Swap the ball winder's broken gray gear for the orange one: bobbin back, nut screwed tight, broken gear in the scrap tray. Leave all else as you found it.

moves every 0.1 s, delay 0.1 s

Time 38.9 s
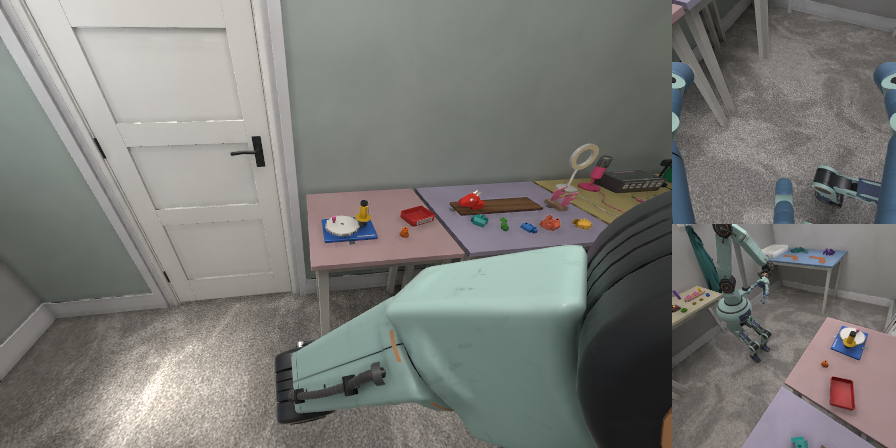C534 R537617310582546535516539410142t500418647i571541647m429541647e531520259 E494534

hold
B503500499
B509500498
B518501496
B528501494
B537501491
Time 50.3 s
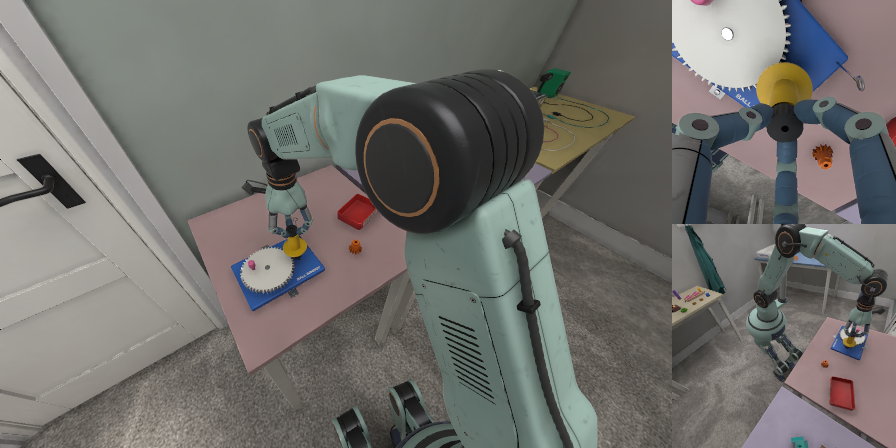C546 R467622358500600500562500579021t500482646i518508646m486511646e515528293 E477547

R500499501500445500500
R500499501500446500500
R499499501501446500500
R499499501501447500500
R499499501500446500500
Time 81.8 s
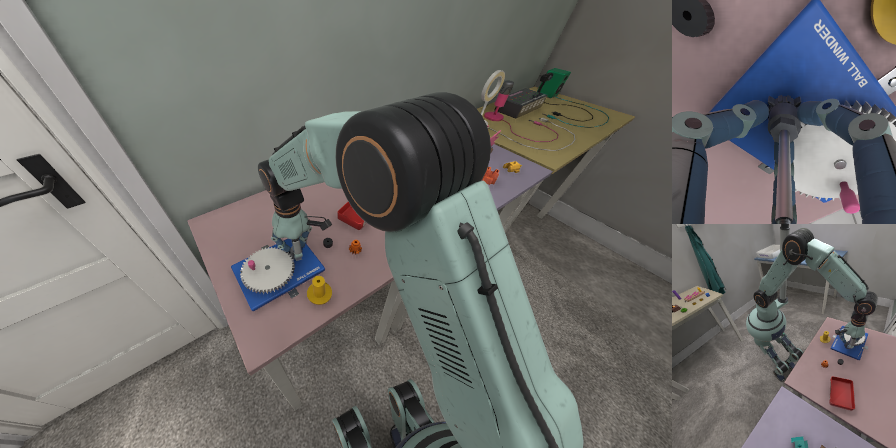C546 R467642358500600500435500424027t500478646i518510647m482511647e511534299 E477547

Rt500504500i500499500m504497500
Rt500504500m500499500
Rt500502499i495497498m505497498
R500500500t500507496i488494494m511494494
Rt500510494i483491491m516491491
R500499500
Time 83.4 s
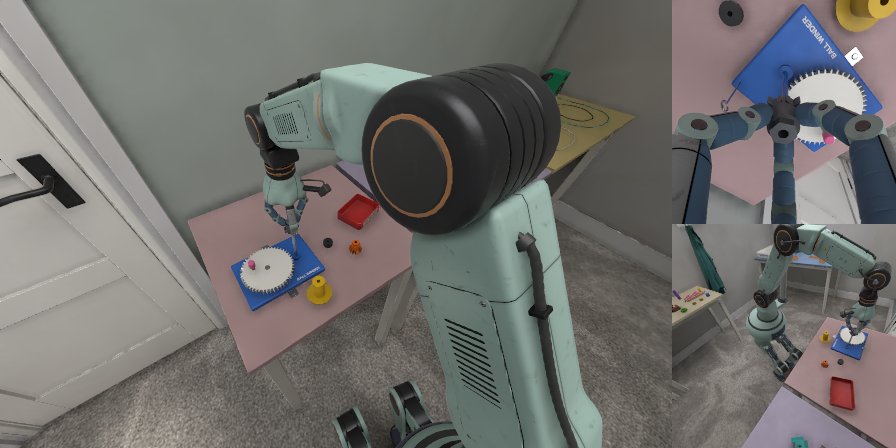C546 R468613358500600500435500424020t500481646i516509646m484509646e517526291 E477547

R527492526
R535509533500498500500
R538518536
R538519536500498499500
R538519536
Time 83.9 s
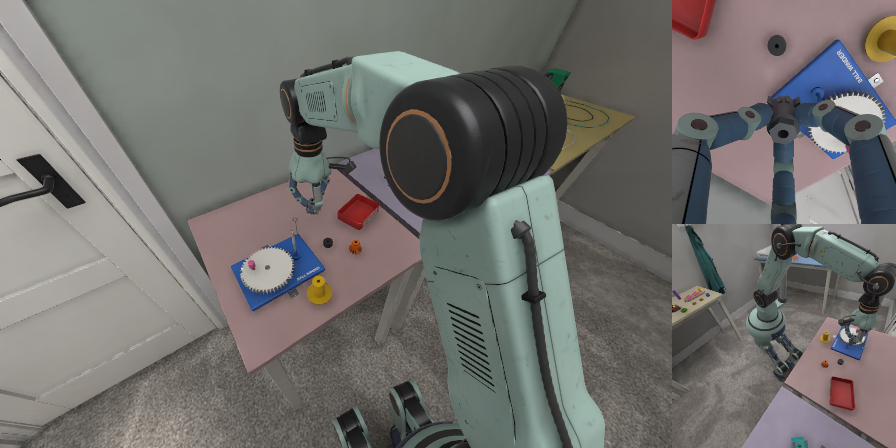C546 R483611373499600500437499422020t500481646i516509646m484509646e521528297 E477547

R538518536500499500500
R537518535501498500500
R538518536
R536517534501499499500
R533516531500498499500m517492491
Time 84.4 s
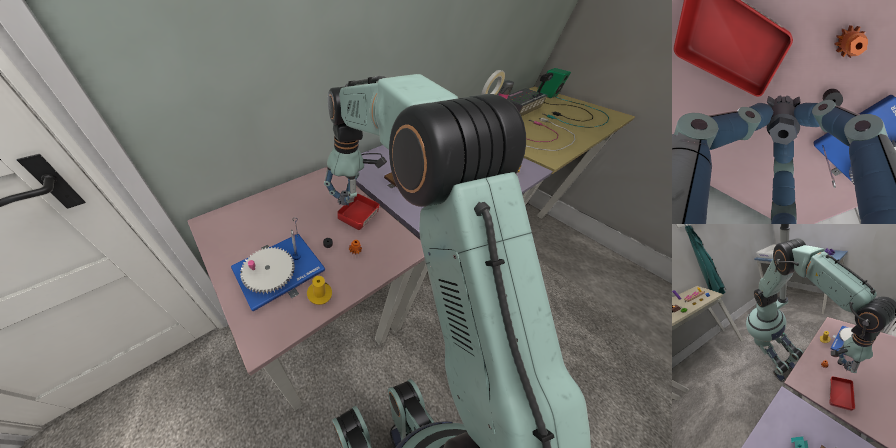C546 R503621392500600500440500420020t500481646i516509646m484509646e526539311 E477547

R524511523
R515507514
R507503506501500500500
hold
hold
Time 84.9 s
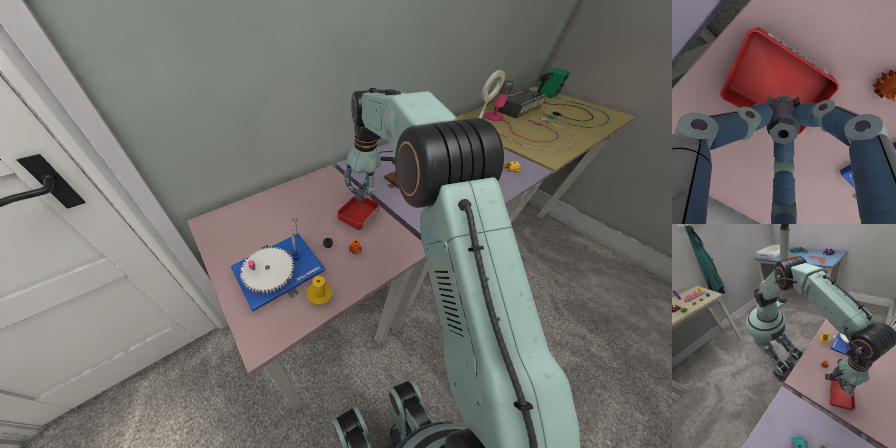C546 R515627403500600499441500419020t500481646i516509646m484509646e530548319 E477547

hold
hold
R499508501
R499518502501500500500
R499529503
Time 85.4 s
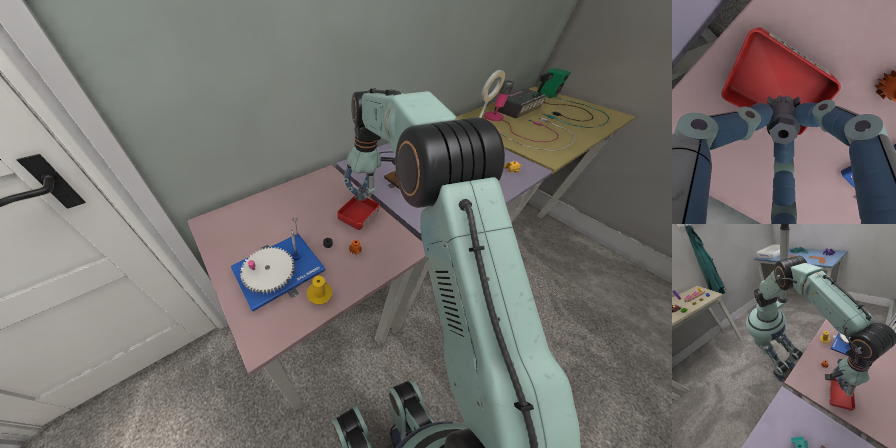C546 R515628403500600500441500419020t500481646i516509646m484509646e529548320 E477547

R499536502
R499532501
R499523501
R500515500
R500511500
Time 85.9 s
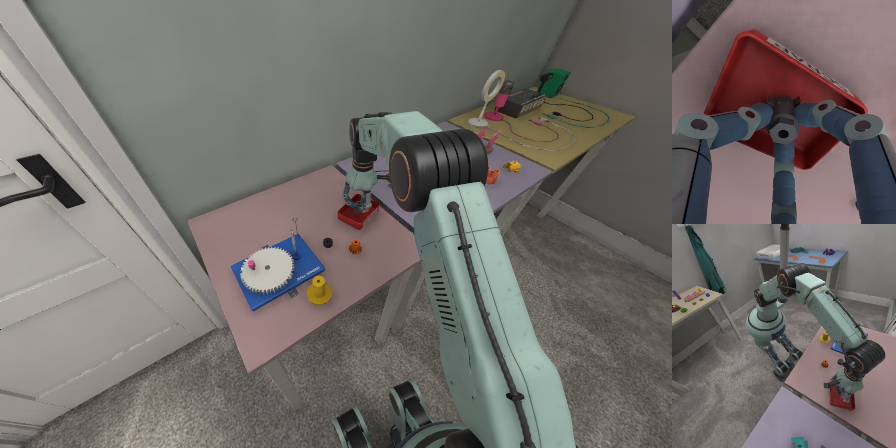C546 R514645404500600500441501419020t500481646i516509646m484509646e529554323 E477547

R500506500
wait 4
Rt500506497i491496496m509496496
Rt500499500i499500500m501500500
Rt500498500i502501500m498501500
Rt500496500i504502500m497502500
Rt500496500m496502500
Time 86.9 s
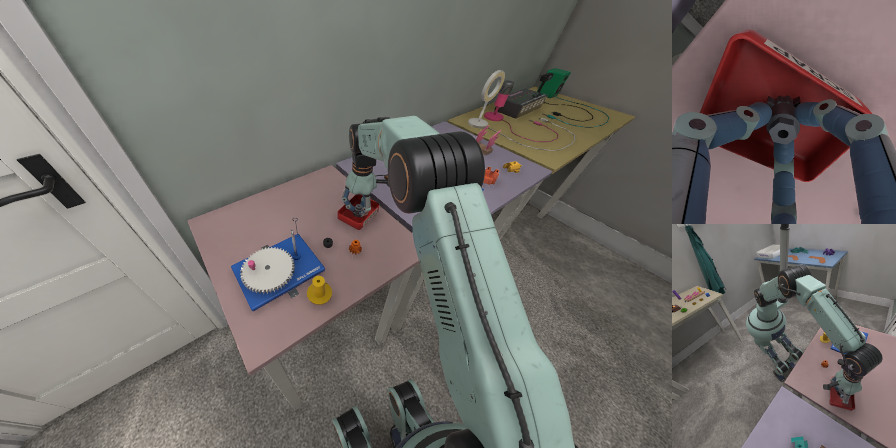C546 R514646404500600501441501419023t500480646i517509647m483510647e528554323 E477547

hold
Ri503502500m497502500
hold
R500496500t500499500
R500490500
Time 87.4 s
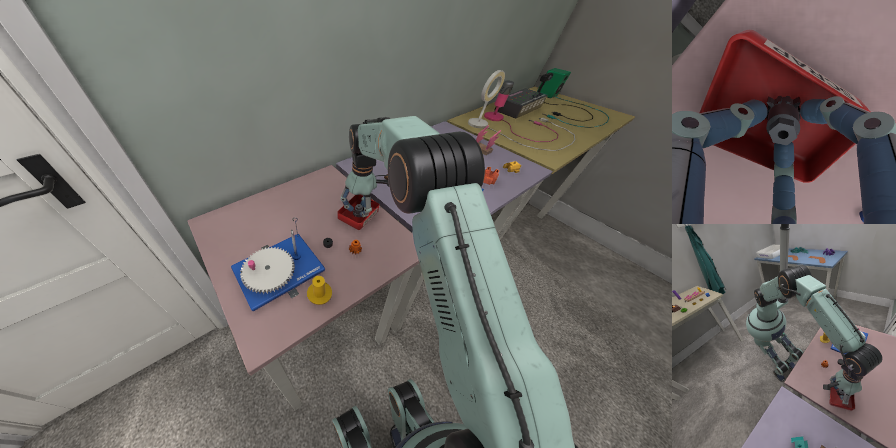C546 R514647404500600501441501419033t500476646i521512646m479512647e528554323 E477547

R500481500
R500471500
R500466494500499500500
R499469484500498500500
R497480471500497500500
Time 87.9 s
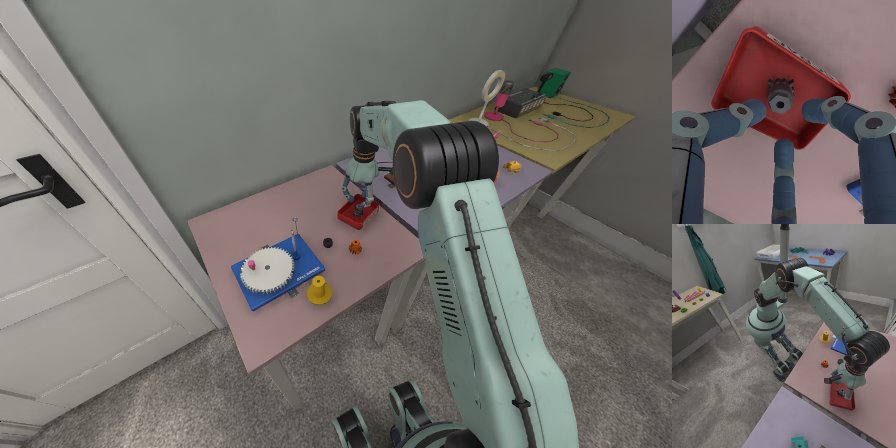C546 R514633402500600501442501419034t500475646i522512646m478513647e529549320 E477547

R496495461499495500500
R495505454499494500500
R495509454499495500500
R496508455499495500500
R497508459499495500500
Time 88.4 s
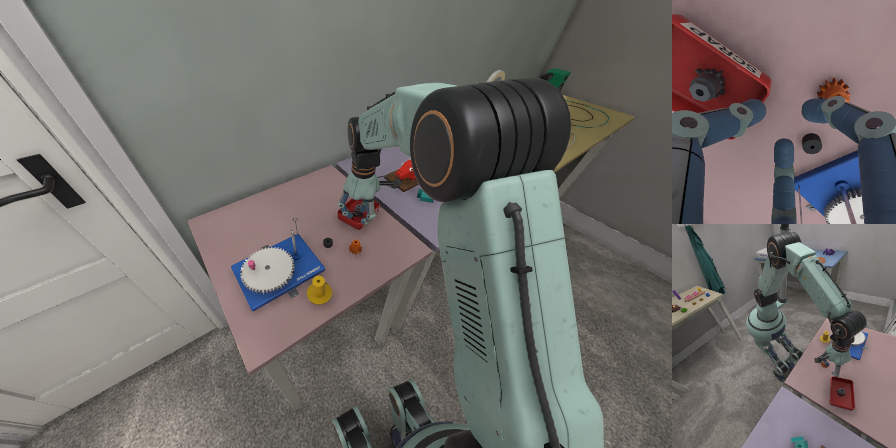C546 R512633380500600501450501414034t500475646i522512646m478513647e529532305 E477547

R497506468499496500500
R498504479499497500500
R499502489
R499501496
R499500499500500500500
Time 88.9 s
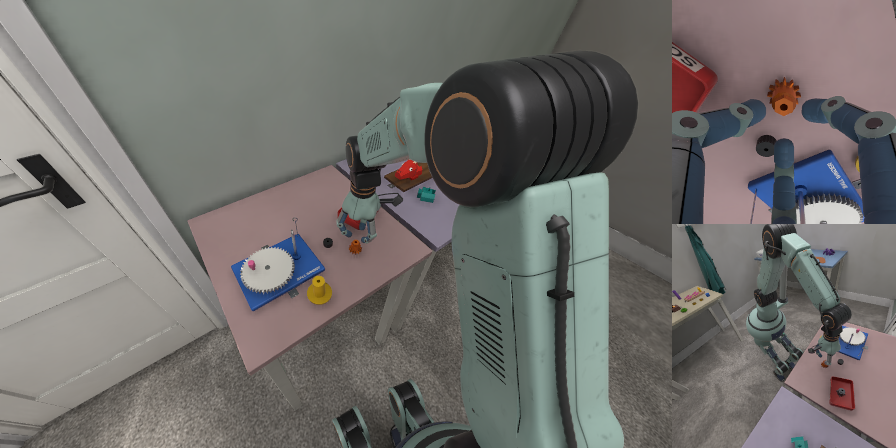C546 R511635367500600500455500411034t500475646i522512646m478513647e529525296 E477547

R500500500
hold
R500503500t500496500i503502500m497502500
R498509501
R497517501
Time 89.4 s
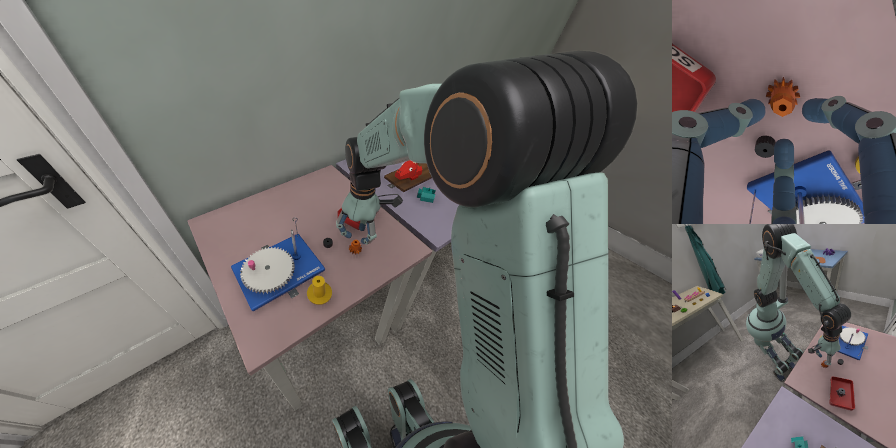C546 R511636367500600500455500411037t500473646i523513646m477513647e529525296 E477547

R498523501
R499523500
R499518500
R500511500
hold
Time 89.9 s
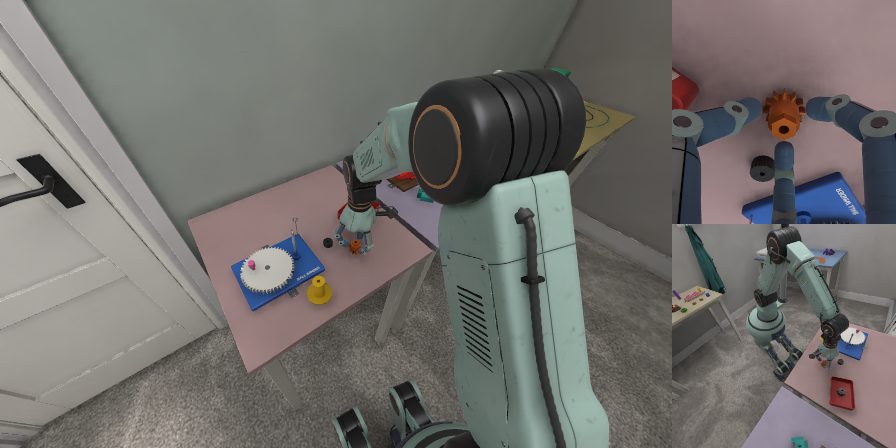C546 R510647367500600500455500411041t500471646i525514646m475514647e528529301 E477547

hold
hold
Rt500504500i496498500m504497500
hold
Rm504497500
Rt500504501i496498500m504498500
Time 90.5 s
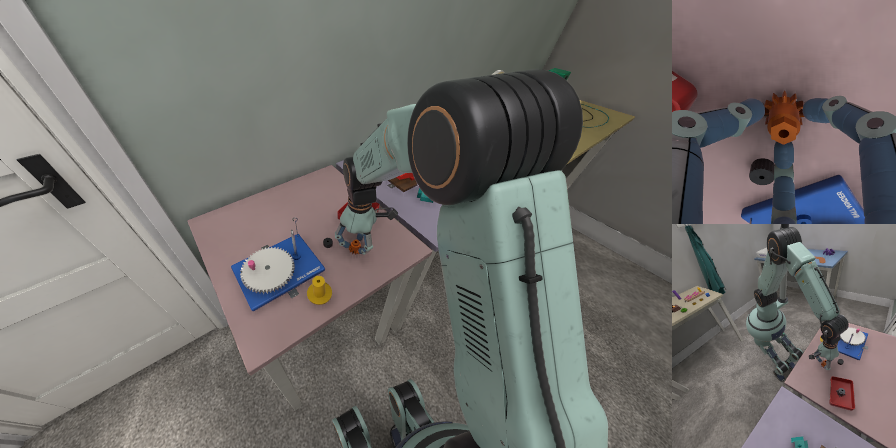C546 R510647367500600500455500411034t500474646i522513646m478512647e528530302 E477547

Ri496498500m504498500
Rt500504500i496498500m504498500
Rt500505500i496498500m505497500
Rt500506500i496498500m505497500
Rt500501500i500499500m501499500
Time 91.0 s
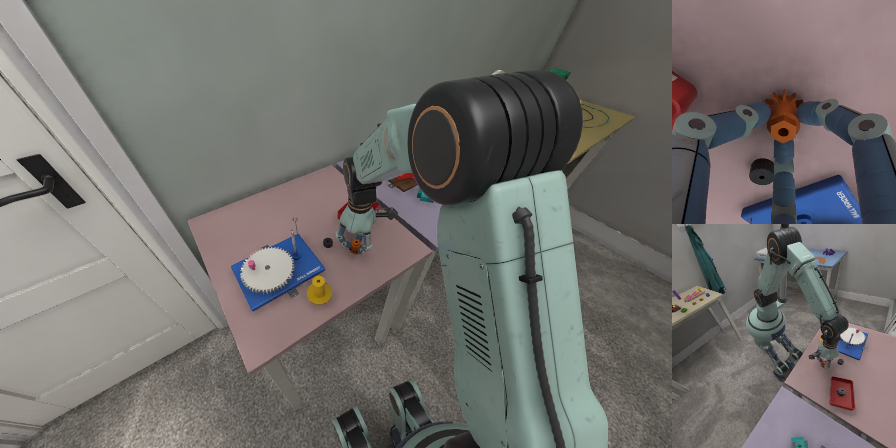C546 R510647367500600500455500411024t500479647i518510647m483510647e528530302 E477547

Rt500507496i491494495m510495494
Rt500514492i482489489m518489488
Rt500519490i476486485m524486484
R500496500m522487486
R500489500
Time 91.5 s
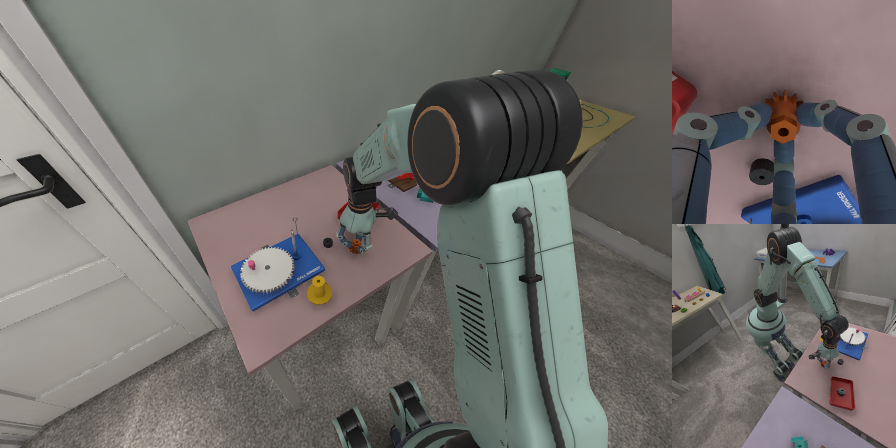C546 R510647367500600500455500411020t500481646i516510646m485508645e528530302 E477547

R498479500
R494469499500502500500
R485464497500504500500
R474465495500507500500
R466468492500510500500
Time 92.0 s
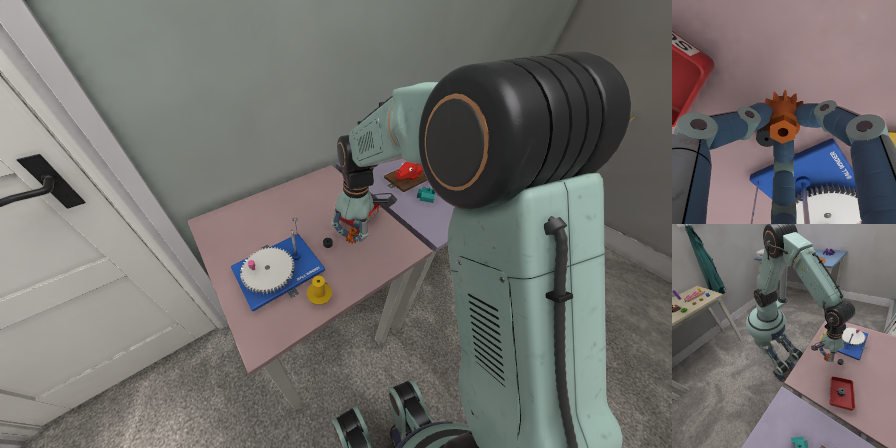C546 R505632366500600500451500413020t500481646i516510646m485508645e528525296 E477547

R462470492500511500500
R460470492499511500500
R460470492499511500500
R461471492500511500500
R461471492500511501500
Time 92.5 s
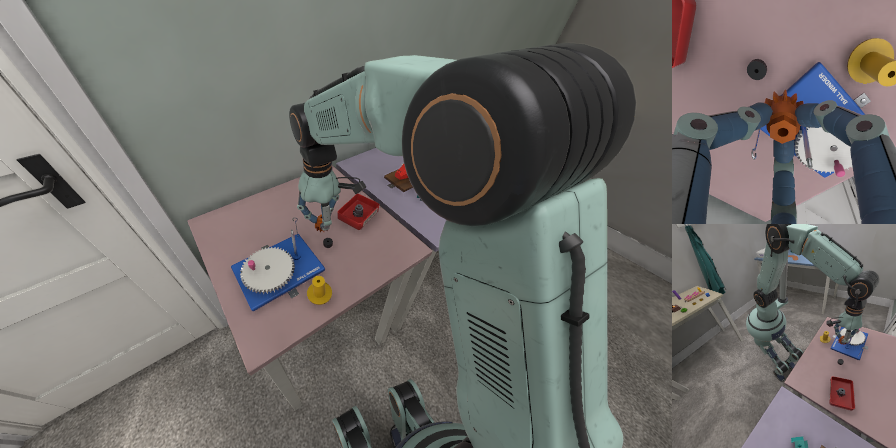C546 R484615362501600500434501425020t500481646i516510646m485508645e524523290 E477547

R463479492500511501500i479485486m522489487
R467492493500510500500
R477503495500506500500
R489511498499503501500
R498511500
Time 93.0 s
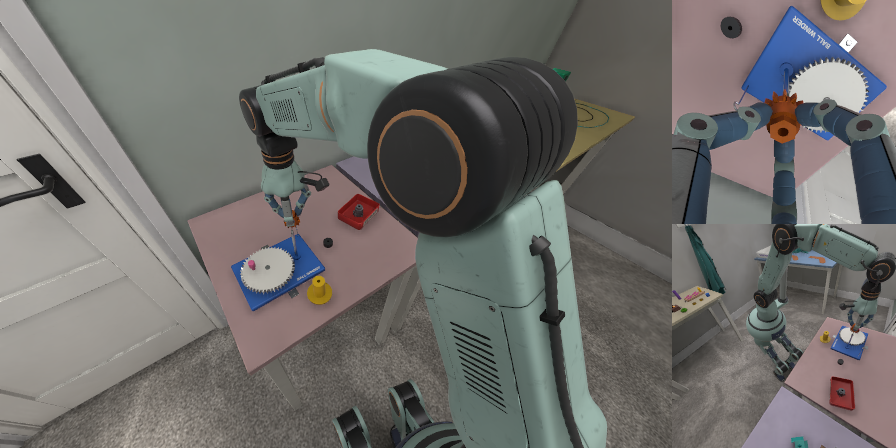C546 R468609358501600501422501437020t500481646i516509646m486509645e518525290 E477547

R500505500
hold
R500500500
Rm520488487
R500501500500499500500
R500503500500498499500
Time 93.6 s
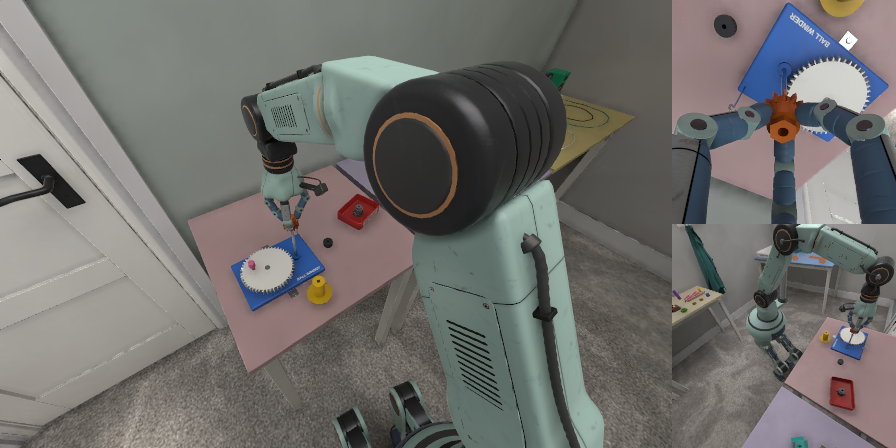C546 R467612358500600500422500438020t500481646i516509646m486509645e517526291 E477547

R499505500500497498500
R498506500500498498500
R499506500500499499500
R500506500
R501505499501500500500
